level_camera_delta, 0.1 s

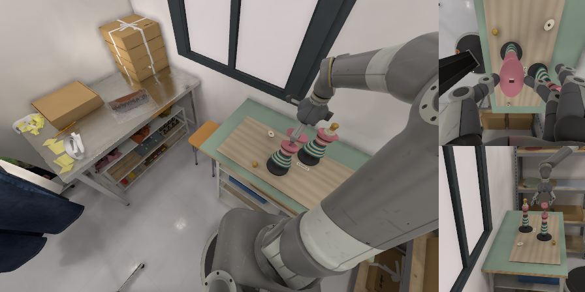R 334 558 443, 0 100 0, 64 0 77, 49, tips 0 -37 176, 30 95 176, 0 35 178, -30 99 175. Base. Camera 869, 0 83 56, 100 0 0

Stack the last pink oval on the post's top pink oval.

R497503500500498500485t500508499i500501499m500489498r500500500 B500500500
